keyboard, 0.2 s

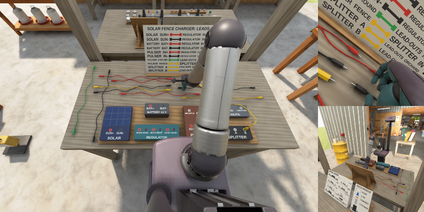R 170 768 568, 0 100 -1, -1 1 100, 13, tips 17 27 106, 17 66 108, 7 44 74, -10 41 66, -22 39 60. Base. Head 0 62. Camera 1643, 0 88 47, 100 0 0

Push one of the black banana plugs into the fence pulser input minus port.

> a2 f17
